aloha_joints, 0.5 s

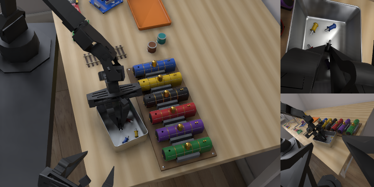R joints 56 -3 121 -16 -8 -161, 334 -54 166, 49 79 -36, 83 -55 -6, 66. L joints 38 16 109 37 35 114, 390 126 14, 12 -53 -84, -98 -22 0, 10. Camera 373 -317 836, 9 55 -83, 100 -9 5
[0.658, 0.273, 1.894, 0.647, 0.614, 1.982, 0.15, 0.974, -0.052, 2.120, -0.275, -0.135, -2.818, 1.00]

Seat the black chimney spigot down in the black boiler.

[0.658, 0.216, 1.841, 0.562, 0.718, 2.084, 0.08, 0.974, -0.052, 2.120, -0.275, -0.135, -2.818, 1.00]
